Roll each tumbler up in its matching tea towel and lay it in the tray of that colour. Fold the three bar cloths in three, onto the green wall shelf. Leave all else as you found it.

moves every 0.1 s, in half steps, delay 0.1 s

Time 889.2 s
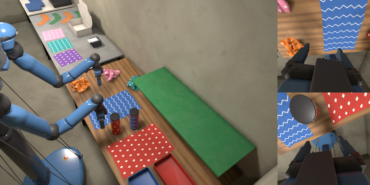C546 R444785450500600500528500404094e381750405 L424780549500600500528500404094e359746510

hold
E509497
E532491
E565481
E598472
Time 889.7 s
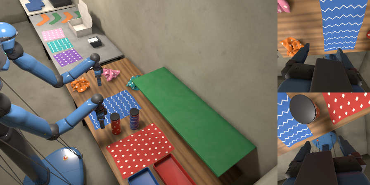C546 R444785450500600500528500404094e381750405 L424780549500600500528500404094e359746510

E623465
E635461
E632462
E615467
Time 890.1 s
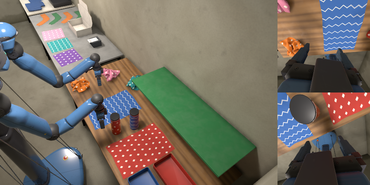C546 R443785450500600500528500404094e381750405 L424780549500600500528500404094e359746510

E587475
E551485
hold
hold
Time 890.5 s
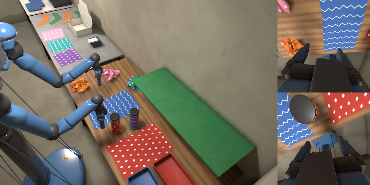C546 R444785450500600500528500404094e381750405 L424780549500600500528500404094e359746510

hold
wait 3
E497501
E481505
E452513
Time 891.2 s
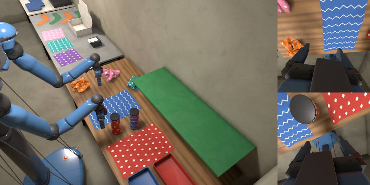C546 R444785450500600500528500404094e381750405 L424780549500600500528500404094e359746510

E418522
E389531
E370536
E366537
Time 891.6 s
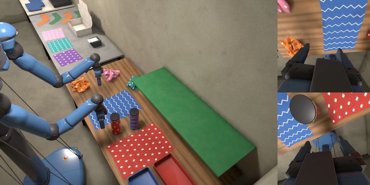C546 R443785450500600500528500404094e381750405 L424780549500600500528500404094e359746510

E376534
E400527
E435518
hold
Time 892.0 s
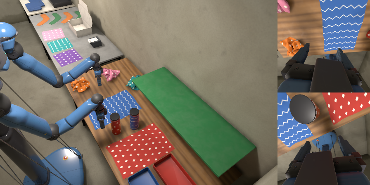C546 R444785450500600500528500404094e381750405 L424780549500600500528500404094e359746510

hold
hold
hold
hold
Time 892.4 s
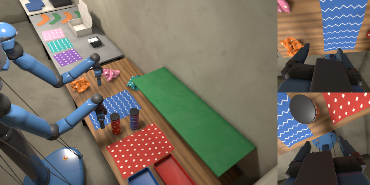C546 R443785450500600500528500404094e381750405 L424780549500600500528500404094e359746510

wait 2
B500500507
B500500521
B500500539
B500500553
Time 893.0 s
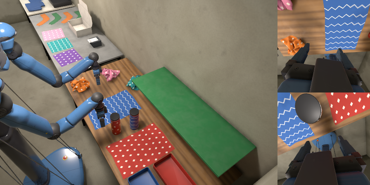C546 R443785455500600500532500405094e382750407 L419780553500600500532500405094e357746511

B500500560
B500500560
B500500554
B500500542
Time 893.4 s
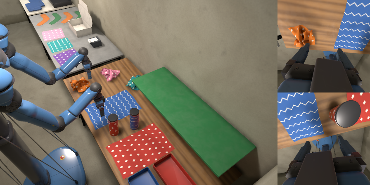C546 R436785477500600500548500412094e385750418 L395781570500600500548500412094e342746517

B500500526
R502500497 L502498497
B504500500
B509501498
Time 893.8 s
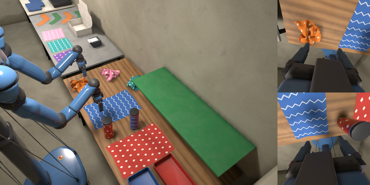C546 R433785485500600500554500416094e386750424 L386780575500600500554500416094e335746519

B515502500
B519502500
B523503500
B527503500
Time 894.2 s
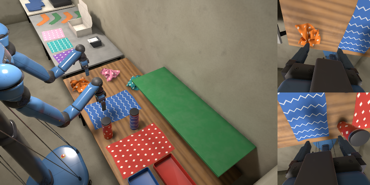C546 R438785489500600500554500416094e390750428 L392780579500600500554500416094e340746522

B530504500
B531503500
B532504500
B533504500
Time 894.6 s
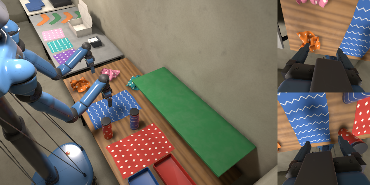C546 R449785497500600500554500416094e400750436 L402780587500600500554500416094e350746530

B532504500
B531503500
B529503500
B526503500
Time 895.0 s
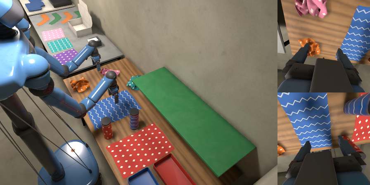C546 R460786507500600500554500416094e412750445 L414781597500600500554500416094e361746539

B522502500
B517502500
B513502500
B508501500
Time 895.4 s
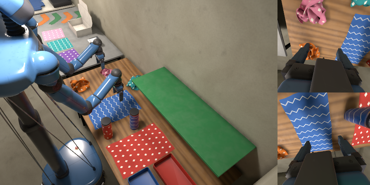C546 R468786512500600500554500416094e420750451 L421781602500600500554500416094e369746546

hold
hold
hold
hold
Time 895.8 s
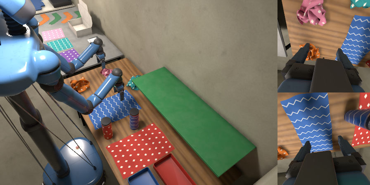C546 R468785513500600500554500416094e421750453 L422780603500600500554500416094e370746547

hold
hold
R503494488505496496500 L510500485499504494500
R507486471509490489500 L520498465499510487500
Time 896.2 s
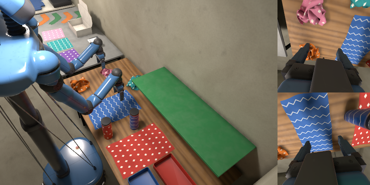C546 R468785513500600500554500416094e421750453 L422780603501600500553500415094e370746547

R509480456514486485500 L528496445500516481500
R508474446518484483500 L534492429500520474500
R510474444520482480500 L537494424499520471500
R510478447520480480500 L539494428498520473500
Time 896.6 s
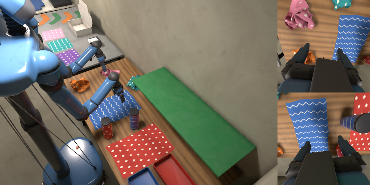C546 R470781503511598513563503423094e415754443 L429779590517599498541492409094e366750540

R510480452519480481500 L540496431499520476500
R510482454519482481500 L540496431498520473500
R509484456518482479500 L538496429498520473500
R505486456518482479500 L536494428498520473500
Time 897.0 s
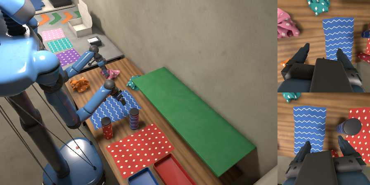C546 R473776492523593530575504434094e405757430 L437779574535593494525484404094e360754531

R501488458519482481500 L538492427498522473500
R500490462521480482500 L538492427498522473500
R501494465521480485500 L538494427498520473500
R499496468521478490500 L538494427498520473500
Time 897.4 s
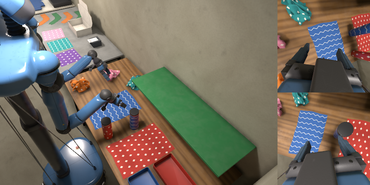C546 R473774483529583548584502446094e393757421 L446777558552584486505481402094e355756525

R496498469522478492500 L539492428498520473500
R494498468523476493500 L536492428498520473500
R493498470522476495500 L535492427500520474500
R495500471522476495500 L536492426500520474500
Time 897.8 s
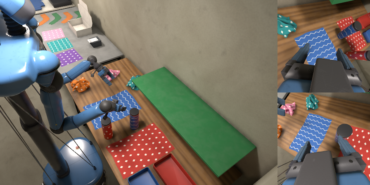C546 R472773476524571566592504462094e384756420 L454775542565572477486481403094e349757520

R492502471522476495500 L536492426498520473500
R492502471522476495500 L535492427498522473500
R491502473522476495500 L535492427498522473500
R492504476524476496500 L535492427498520473500
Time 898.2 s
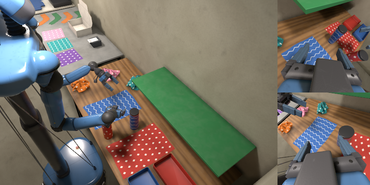C546 R470773470513558581598506480094e384756424 L462774525574558465468485407094e346757517

R490506475524476496500 L533492426498520473500
R489508476522476495500 L533490426498520473500
R488510478523476493500 L533490426498520473500
R487510480522476495500 L531490430500520474500
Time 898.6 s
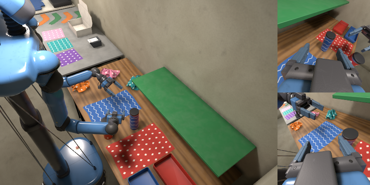C546 R468775464499542591600504500094e390757426 L469772509578542453451493413094e347757517

R489508484517482496500 L526492445499516480500
R493506488511488498500 L517496463500512486500
R496504495506494499500 L507498481
hold
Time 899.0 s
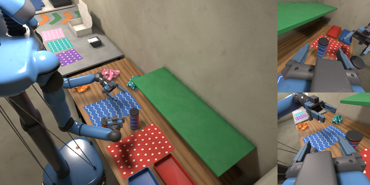C546 R466777461488531594599500512094e395757425 L474771498577531445442500419094e350757517

hold
hold
hold
R500500500
R500502500 L500502500
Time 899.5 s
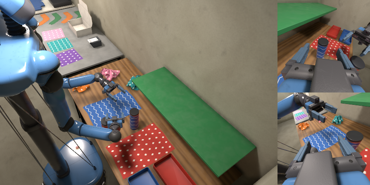C546 R466777461488531594599500512094e395757425 L474771498577531445442500419094e350757517

R500512500e500512500 L500512500e500512500
R500526500e500528500 L500526500e500528500
R500538500e500540500 L500538500e500540500
R500546500e500542500 L500546500e500542500
